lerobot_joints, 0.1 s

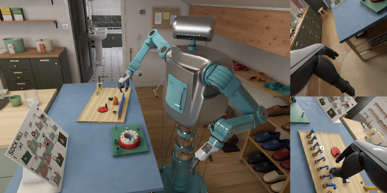R joints 45 111 -84 128 32 -17 56, 297 -455 151, 1 -2 -100, 99 11 1, 10, tips 15 29 124, 15 65 126, 6 44 74. L joints -45 14 34 144 39 -73 -4, 191 365 90, -14 -3 -99, -99 -5 14, 96, tips 15 12 123, 21 -106 124, 4 -106 125. Torso joints 392. Base. Camera 725 846 794, -38 -81 -45, -91 42 1
{"right_j1.pos": 45.2, "right_j2.pos": 110.8, "right_j3.pos": -84.1, "right_j4.pos": 128.3, "right_j5.pos": 32.4, "right_j6.pos": -17.2, "right_j7.pos": 55.6, "right_grip.pos": 11, "right_thumb_x.pos": 15.5, "right_thumb_y.pos": 29.0, "right_thumb_z.pos": 124.4, "right_index_x.pos": 15.1, "right_index_y.pos": 64.9, "right_index_z.pos": 125.7, "right_middle_x.pos": 5.8, "right_middle_y.pos": 43.6, "right_middle_z.pos": 74.0, "left_j1.pos": -45.2, "left_j2.pos": 14.2, "left_j3.pos": 34.5, "left_j4.pos": 143.8, "left_j5.pos": 38.5, "left_j6.pos": -72.9, "left_j7.pos": -4.3, "left_grip.pos": 100, "left_thumb_x.pos": 15.1, "left_thumb_y.pos": 12.0, "left_thumb_z.pos": 123.1, "left_index_x.pos": 21.2, "left_index_y.pos": -105.6, "left_index_z.pos": 124.2, "left_middle_x.pos": 4.1, "left_middle_y.pos": -106.2, "left_middle_z.pos": 125.3, "t1.pos": 391.9, "forward.pos": 0.0, "left.pos": 0.0, "turn_left.pos": 0.0}

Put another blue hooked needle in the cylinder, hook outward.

{"right_j1.pos": 56.4, "right_j2.pos": 112.0, "right_j3.pos": -96.7, "right_j4.pos": 123.3, "right_j5.pos": 26.9, "right_j6.pos": -20.4, "right_j7.pos": 71.0, "right_grip.pos": 11, "right_thumb_x.pos": 15.3, "right_thumb_y.pos": 29.3, "right_thumb_z.pos": 124.4, "right_index_x.pos": 14.9, "right_index_y.pos": 64.7, "right_index_z.pos": 125.7, "right_middle_x.pos": 5.7, "right_middle_y.pos": 43.8, "right_middle_z.pos": 74.3, "left_j1.pos": -45.1, "left_j2.pos": 14.2, "left_j3.pos": 34.4, "left_j4.pos": 143.9, "left_j5.pos": 38.4, "left_j6.pos": -73.0, "left_j7.pos": -4.3, "left_grip.pos": 100, "left_thumb_x.pos": 15.1, "left_thumb_y.pos": 12.0, "left_thumb_z.pos": 123.1, "left_index_x.pos": 21.2, "left_index_y.pos": -105.6, "left_index_z.pos": 124.2, "left_middle_x.pos": 4.1, "left_middle_y.pos": -106.2, "left_middle_z.pos": 125.3, "t1.pos": 391.9, "forward.pos": 0.0, "left.pos": 0.0, "turn_left.pos": 0.0}
